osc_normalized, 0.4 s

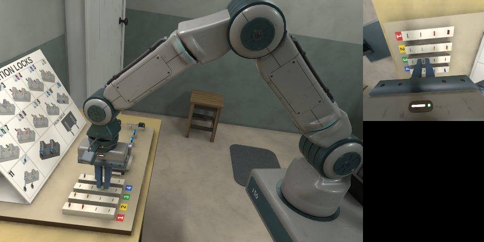R 600 -101 886, 0 0 -100, 98 -21 0, 9. Base. Camera 572 464 1390, -23 -85 -47, -97 19 14

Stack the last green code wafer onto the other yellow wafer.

[-0.005, -0.002, -0.033, 0.000, 0.000, 0.000, 0.83, 0.000, 0.000, 0.000]
